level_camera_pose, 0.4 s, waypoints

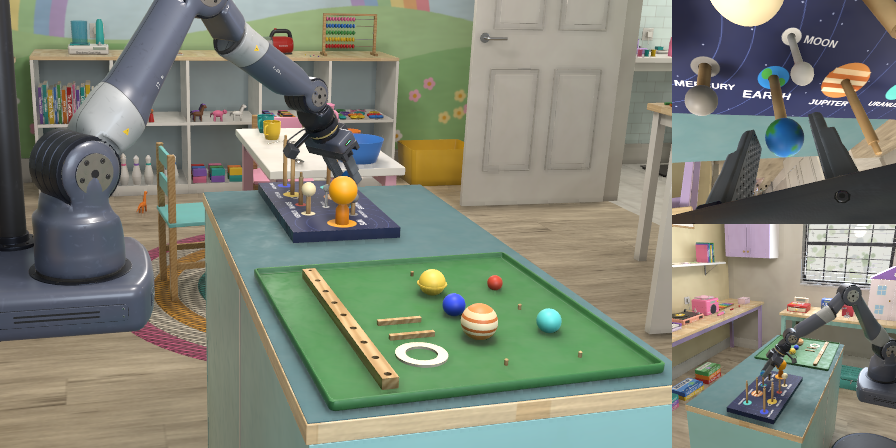R 37 430 1796, 39 83 40, -71 0 70, 43. Base. Camera 523, 1 29 96, 100 -3 0
R509607699539583540429500570043 B500500500

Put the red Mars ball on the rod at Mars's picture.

R509606699540583540429500570044
